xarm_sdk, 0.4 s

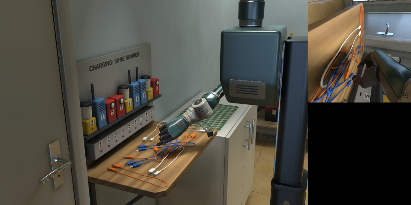R 420 -125 52, 78 -1 -63, 2 100 1, 13, tips 18 27 125, 15 66 126, 7 43 69, -10 40 61, -21 39 55. Base. Camera -146 1043 625, 43 -85 -29, -90 -44 -3
arm.set_servo_cartesian([420.3, -125.1, 51.7, 178.9, 50.9, 177.8])
arm.set_gripper_position(119)
arm.move_thumb(17.5, 26.5, 124.5)
arm.move_index(15.2, 66.5, 125.9)
arm.move_middle(6.8, 43.4, 68.6)
arm.move_ring(-10.1, 39.9, 61.1)
arm.move_little(-21.4, 39.2, 55.1)
base.move(0.0, 0.0, 0.0)

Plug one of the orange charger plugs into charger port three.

arm.set_servo_cartesian([417.7, -124.9, 42.4, 179.7, 51.2, 178.1])
arm.set_gripper_position(111)
arm.move_thumb(15.7, 27.6, 123.9)
arm.move_index(15.2, 66.1, 125.8)
arm.move_middle(6.3, 43.3, 71.6)
arm.move_ring(-10.1, 40.4, 64.8)
arm.move_little(-20.8, 38.9, 59.1)
